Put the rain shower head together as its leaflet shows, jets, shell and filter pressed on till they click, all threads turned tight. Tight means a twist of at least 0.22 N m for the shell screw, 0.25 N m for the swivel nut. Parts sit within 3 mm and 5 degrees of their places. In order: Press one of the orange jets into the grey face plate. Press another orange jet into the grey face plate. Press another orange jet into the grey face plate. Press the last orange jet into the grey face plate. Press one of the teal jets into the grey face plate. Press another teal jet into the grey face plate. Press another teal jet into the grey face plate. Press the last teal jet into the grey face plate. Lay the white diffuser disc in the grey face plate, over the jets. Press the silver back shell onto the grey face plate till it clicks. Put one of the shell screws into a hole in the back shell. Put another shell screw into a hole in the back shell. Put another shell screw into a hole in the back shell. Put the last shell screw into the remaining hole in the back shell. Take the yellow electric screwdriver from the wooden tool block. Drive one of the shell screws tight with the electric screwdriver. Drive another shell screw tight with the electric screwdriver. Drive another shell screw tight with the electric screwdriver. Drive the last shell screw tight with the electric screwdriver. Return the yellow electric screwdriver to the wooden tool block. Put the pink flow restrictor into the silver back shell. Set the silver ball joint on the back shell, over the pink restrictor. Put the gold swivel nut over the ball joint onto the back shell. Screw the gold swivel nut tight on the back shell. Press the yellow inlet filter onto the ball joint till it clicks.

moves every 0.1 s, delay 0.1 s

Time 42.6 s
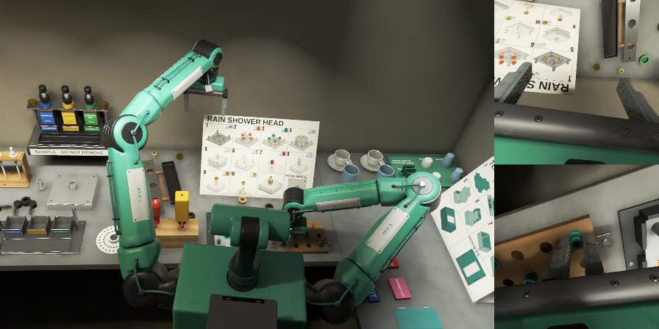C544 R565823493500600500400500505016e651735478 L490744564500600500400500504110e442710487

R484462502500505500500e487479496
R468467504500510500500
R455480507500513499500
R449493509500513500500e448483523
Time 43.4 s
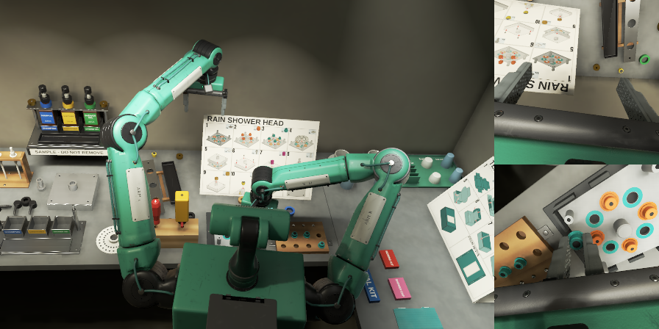C544 R536811500501600500406501533016e619722490 L490744564500600500400500504110e442710487

R493516501501504501500
hold
hold
hold
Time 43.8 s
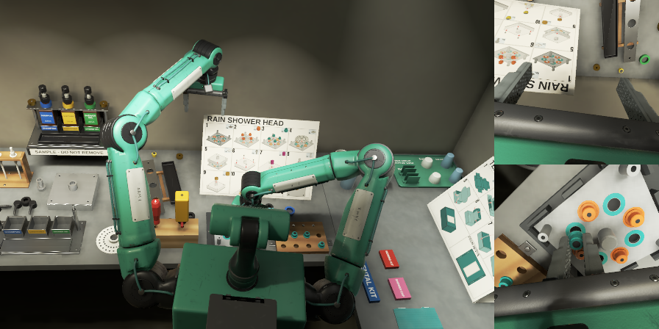C544 R533817501500600500408500538016e616723492 L490744564500600500400500504110e442709487

hold
hold
hold
R501499499
hold
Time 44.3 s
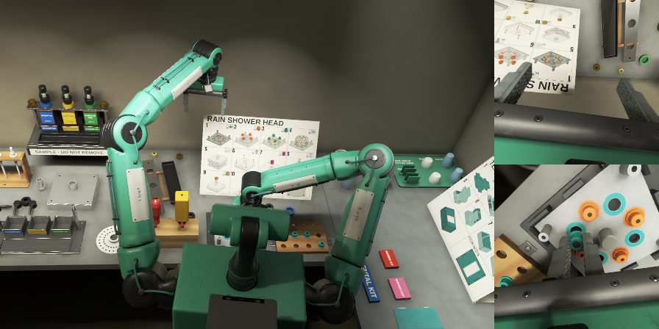C544 R533817501500600500408500538016e617723492 L490744564500600500400500504110e442710487

hold
hold
R500506500
R500513500
R500513499
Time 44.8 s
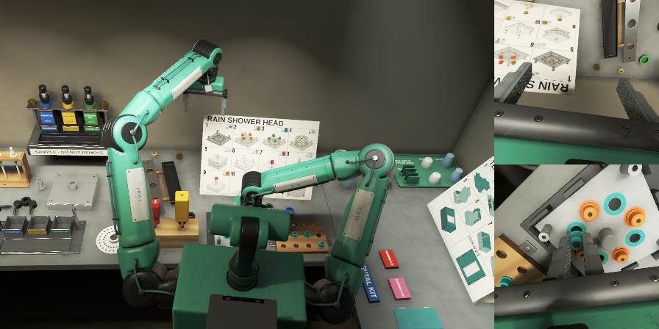C544 R533818501500600500408500538016e616724493 L490743564500600500400500504110e442710487

R501510499
R501509499
R500509499e495503504
R500509499e495502503
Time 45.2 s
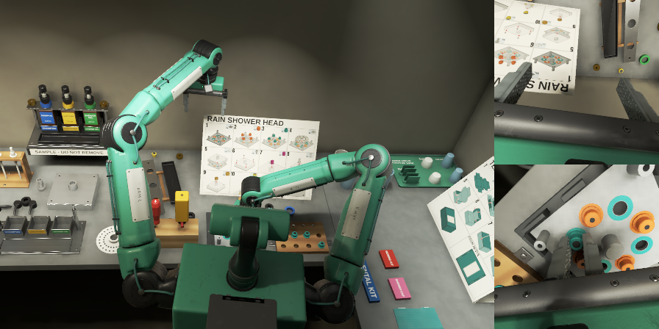C544 R533823501500600500408500538016e615725494 L490743564500600500400500504110e441709487

R500513499
R500513499
R500513499
hold
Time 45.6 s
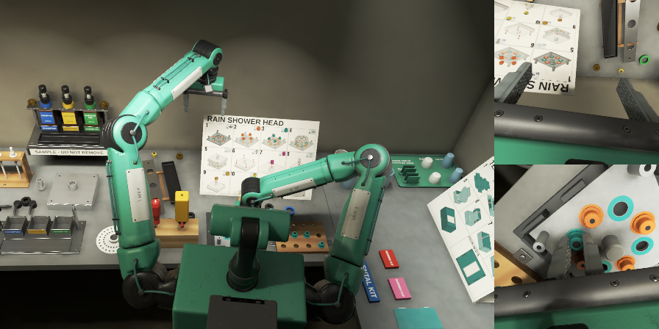C544 R533823501500600501408499538016e615725494 L490743564500600500400500504110e442710487

hold
R500506499
R500501499
R500500499
R500499499500500500510
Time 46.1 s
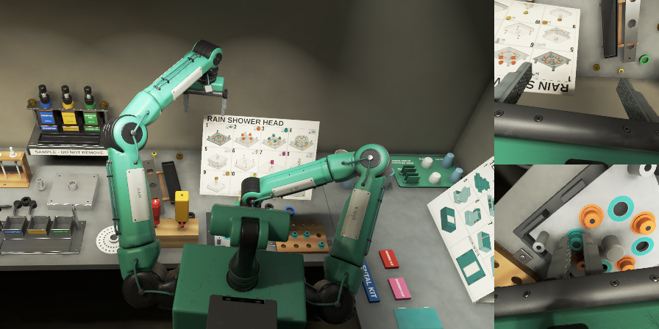C544 R533823501500600500408500538016e615725494 L490744564500600500400500504110e442710487

R500499499500500500506
hold
hold
R501497499
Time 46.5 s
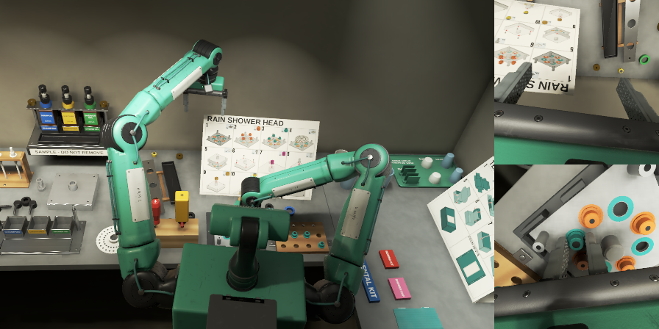C544 R533823501500600500408500538022e615725494 L490743564500600500400500504110e442709487

R502483499500498500500
R507469500500496500500
R520464502500494500500e529493483
R533468504500492500507e540497480
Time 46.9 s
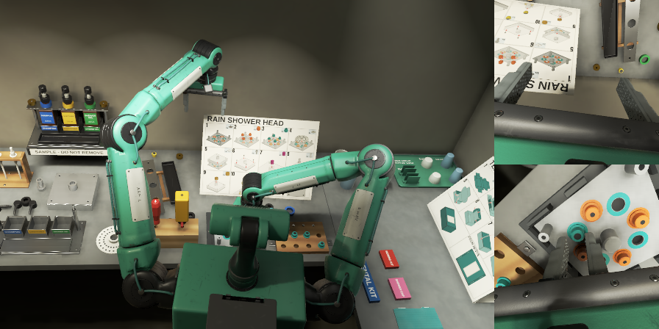C544 R535815501500600500406500535022e622722490 L490744564500600500400500504110e441709487

R543479505500491500500e548506480
R549489506500491500500e550513480
R551497506500491499500e549518480
R550502506500491499500e546521480
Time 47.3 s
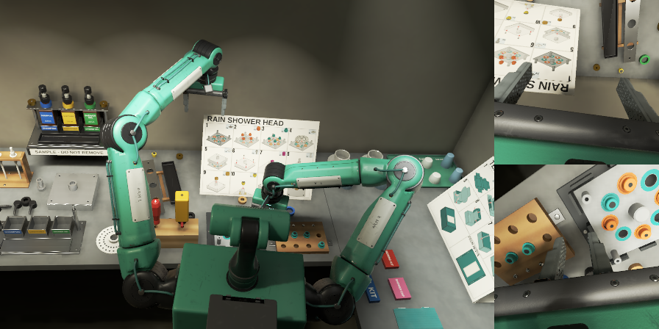C544 R554807503499600500402499522029e643727479 L490743564500600500400500504110e442710487

R547512506500491499500e542524482
R542519505500491500500e536526485
R529524503500492500500e522523493
R515524502500494499500
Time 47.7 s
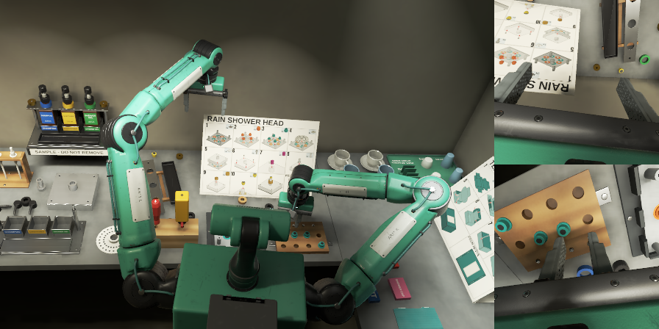C544 R573813505499600500400499509029e658737472 L490743564500600500400500504110e441709487

R504515500
hold
R499499499501500500500
hold
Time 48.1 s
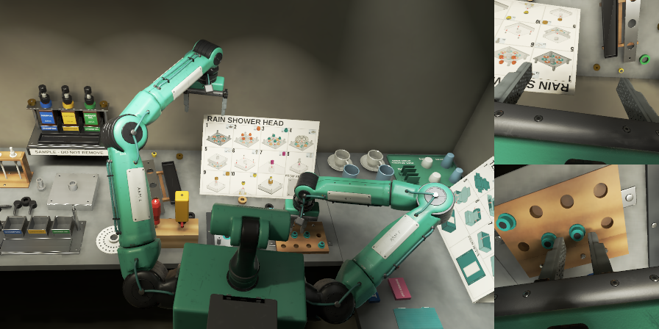C544 R576818505500600500400500505029e659739472 L490744564500600500400500504110e442709487

R500501499
R499510499
R499518499
R499514499
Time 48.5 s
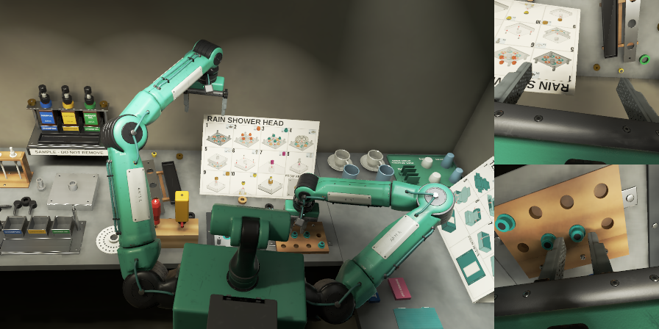C544 R576821505500600500400500505029e659741474 L490743564500600500400500504110e442709487

R499505499
hold
R500499499
R500499499500500500471
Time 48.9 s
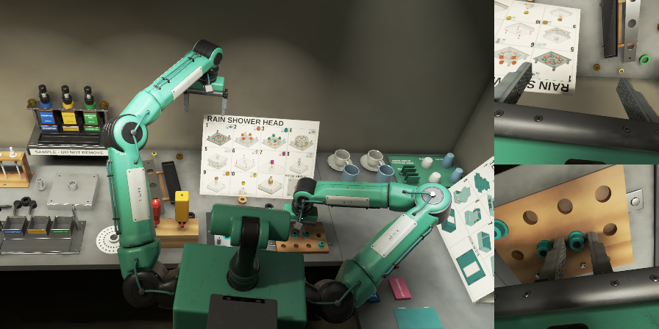C544 R575824505500600500400500505029e659741475 L490743564500600500400500504110e442709487

hold
hold
hold
R499497499
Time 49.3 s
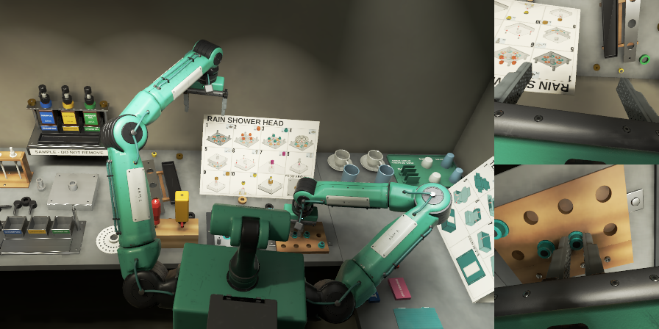C544 R576824505500600500400500505016e659741475 L490743564500600500400500504110e442709487

R500483499e499492495
R497469500500499500500e498486492
R483466503500494500500
R468474506500488499500
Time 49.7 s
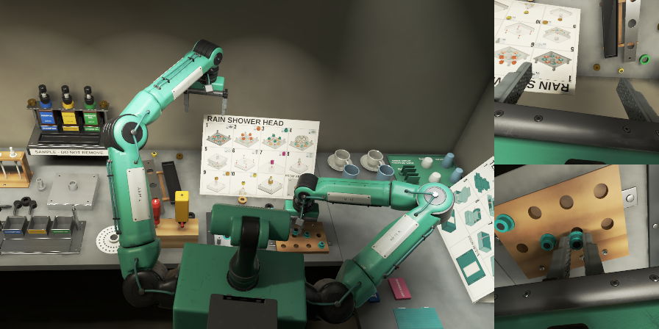C544 R575815506500600500400500503016e657737473 L490743564500600500400500504110e442710487

R456485509500485499500e461486528
R451494510500485500500e456490532
R450500509500485501500e455495531
R450502509500484501500e454500530
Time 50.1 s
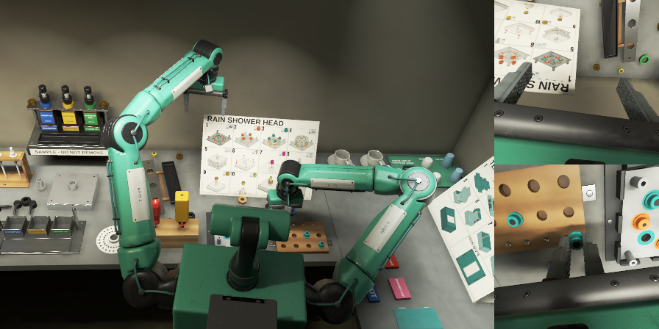C544 R556810511501600500402501482016e639732486 L490744564500600500400500504110e442709487

R451505509500484501500e454504529
R452508509500485500500e455507527
R464513507501488500500e465509521
R477515504501491501500e477510514
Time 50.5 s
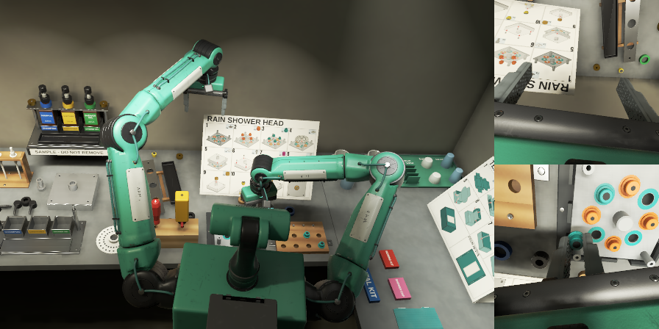C544 R536813516501600499408501460016e621734498 L490744564500600500400500504110e442709487

R490509501500495501500e490507508
hold
R500499500
hold
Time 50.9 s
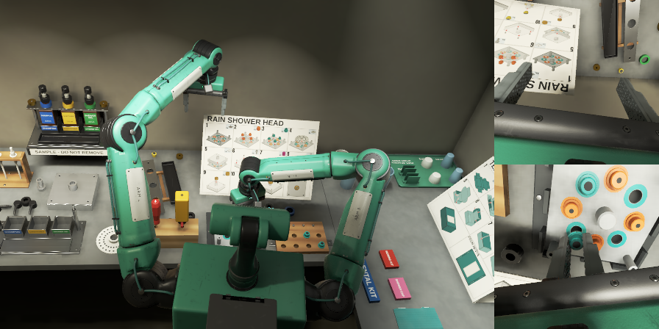C544 R531817517500600500411500454016e619735500 L490743564500600500400500504110e441709487

R500501499
R501506499
R501512499
R501512499
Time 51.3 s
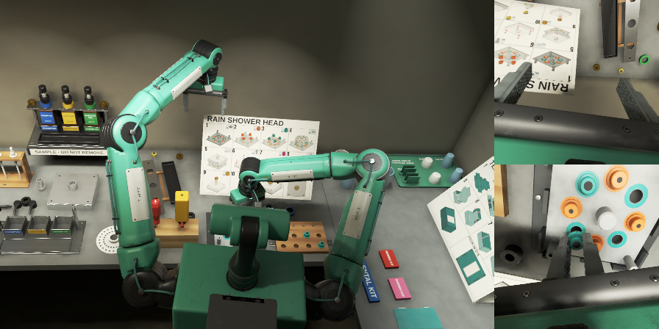C544 R531819517500600500411500454016e618736501 L490744564500600500400500504110e441709487

R500510499
R500509499
R500511499
R500510499
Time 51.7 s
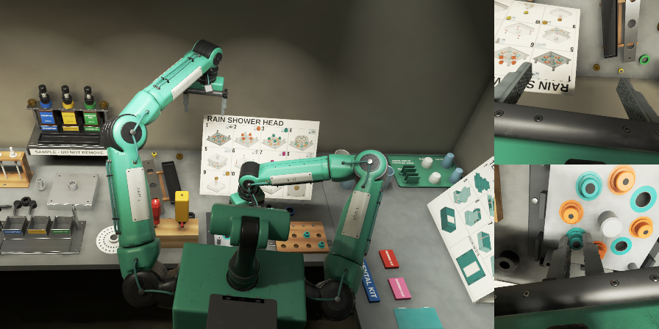C544 R531823517500600500411500454016e618738502 L490743564500600500400500504110e441709487

R500514499
R501514499500500500500
hold
hold
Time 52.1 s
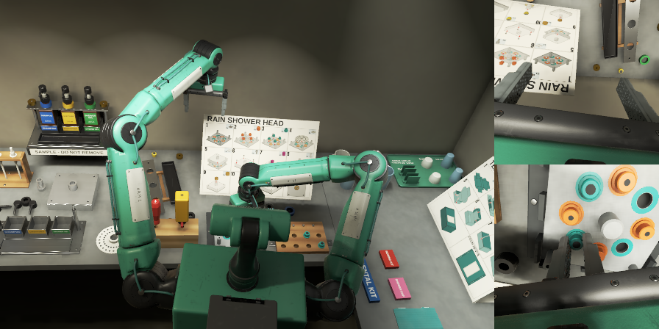C544 R531823517500600501411500454016e618738502 L490743564500600500400500504110e441709487

hold
R500507500
R500501500
R500500500
R500499500500500500510
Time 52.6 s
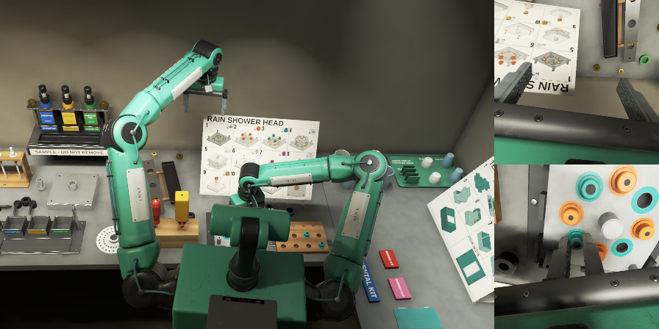C544 R531823517500600500411500454016e618739502 L490744564500600500400500504110e442710487

R500499500500500500506
hold
hold
R501497498e500496498
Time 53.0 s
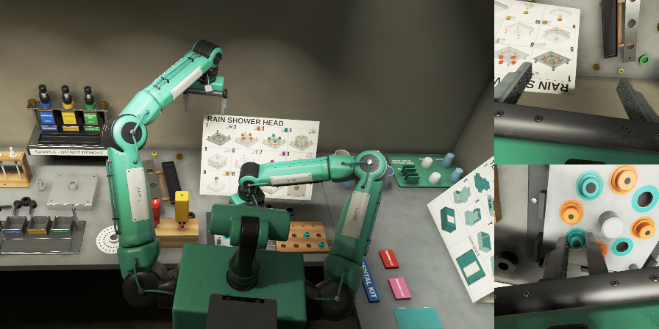C544 R531823517500600500411500454022e618739502 L490744564500600500400500504110e441709487

R505485498501504500500
R510474497501509500500
R522474495500513500500
R534480494500516500507
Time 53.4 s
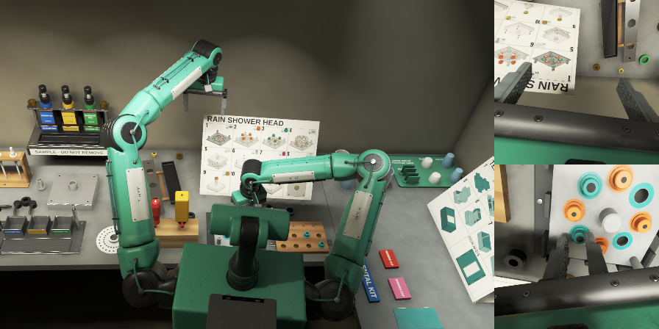C544 R534816516500600501407500462022e623734497 L490743564500600500400500504110e441709487

R540487494500518500500e537493478
R542493493500518500500e536495477
R542496492500518500500e537499477
R543498493500516500500e538503476
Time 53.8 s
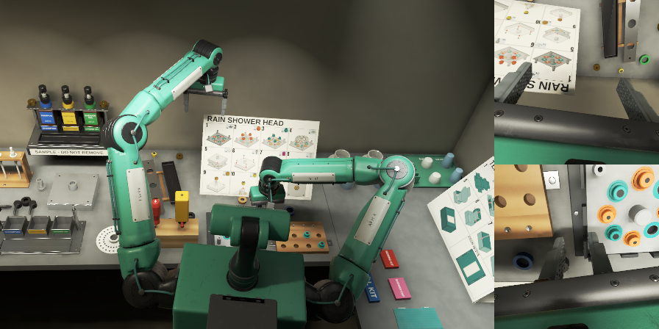C544 R551811513500600501401500488029e640731486 L490743564500600500400500504110e441709487

R547500492500511500500e541508473
R551502492500506499500e544514470
R552505491500503499500e543518469
R549509492500502499500e540521469
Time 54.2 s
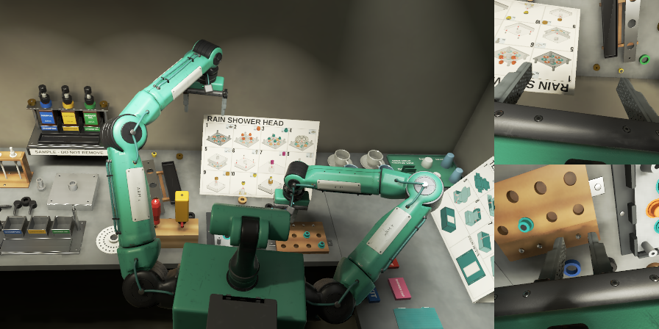C544 R572812509500600501400500502029e658736472 L490744564500600500400500504110e441709487

R538514493499502500500e530520477
R524517496
R510511498
R502504499500500499500
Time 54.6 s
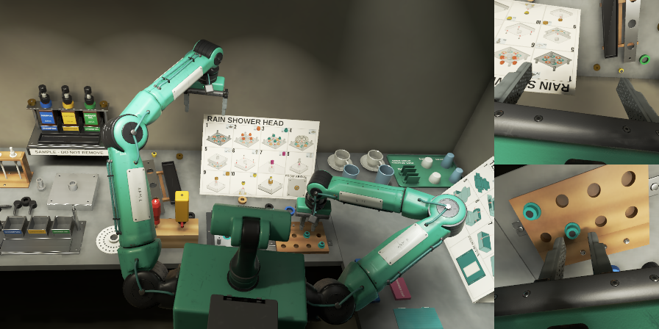C544 R586818506499600500400499505029e667743464 L491743564500600500400500504110e441709487

R499499499
hold
hold
hold
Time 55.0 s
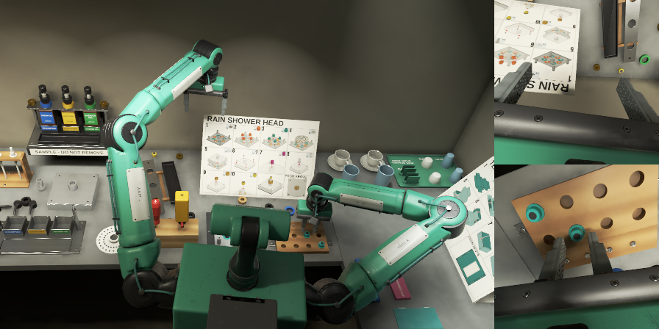C544 R587818506500600500400500505029e667743464 L490743564500600500400500504110e441709487

hold
hold
R499499499
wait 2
R499509499
R499518499
R499515500
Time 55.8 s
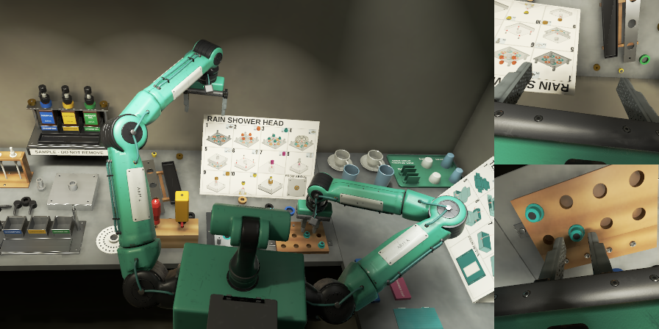C544 R586821506500600500400500504029e667745466 L490743564500600500400500504110e441709487

R499506500
hold
hold
R500499499501500500471
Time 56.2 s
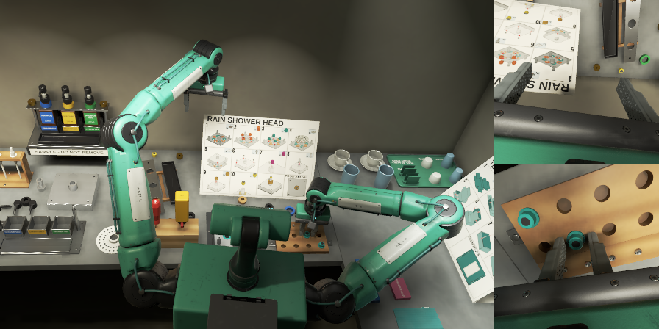C544 R586824506500600500400500505029e667745466 L490743564500600500400500504110e441709487

hold
hold
hold
R499496499
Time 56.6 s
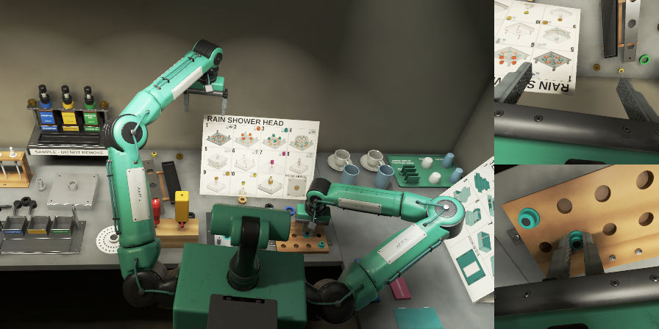C544 R586824506500600501400500505016e667746466 L490743564500600500400500504110e441709487

R499481499
R497466499500501500500e497486493
R481464500500503500500e484477505
R464471502500505499500e469473520
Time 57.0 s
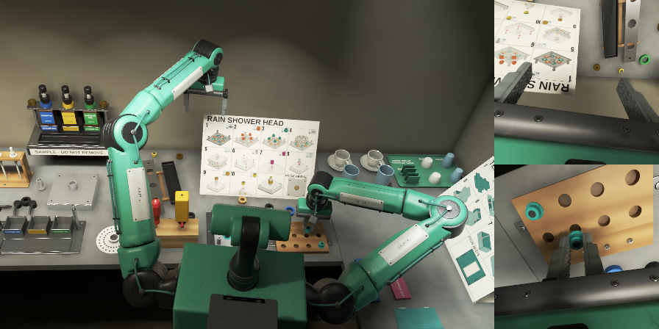C544 R584813507500600501400499507016e665740465 L491743564500600500400500504110e441709487

R451482503499507499500e458472530
R446490504499507500500e454476532
R446495504500507501500e452481531
R445497503501507501500e450485530
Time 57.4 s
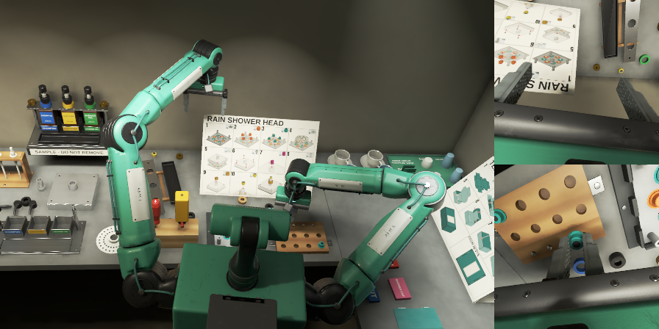C544 R562808510501600500401501517016e646729479 L490744564500600500400500504110e442710487

R445499503501507501500e449488527
R446500503500507501500e448491524
R446502504500507501500e448494522
R446504504500507501500e447497521
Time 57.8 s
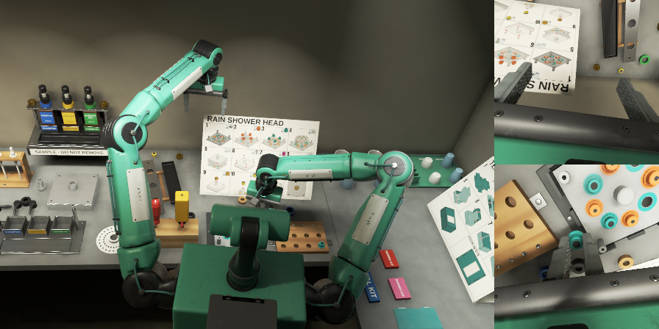C544 R538808512501600500404501527016e624724490 L490743564500600500400500504110e442710487

R447508504500507501500e447500519
R451512504501507500500
R463517502501506500500
R477519501500504501500
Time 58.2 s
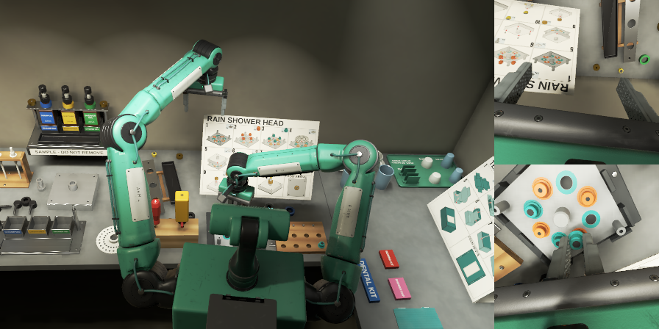C544 R518813515501600500407501537016e603724497 L490744564500600500400500504110e441709487

R491513500500502501500
R498504500
hold
R501499499
